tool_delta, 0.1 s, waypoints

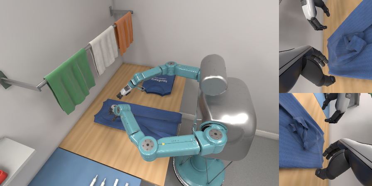R -185 840 842, -33 88 35, -80 -6 -60, 44, tips 16 17 125, 21 76 125, 4 76 125. L -249 839 636, -47 87 -10, 32 6 -95, 44, tips 15 -18 125, 21 -76 125, 4 -76 125. Base. Camera 1730, -4 69 72, 100 6 0

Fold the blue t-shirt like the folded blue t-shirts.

R480527523500496502500t500499500i500500500m500501500 L480473523498494494501t500500500i500500500m500499500 B500500500
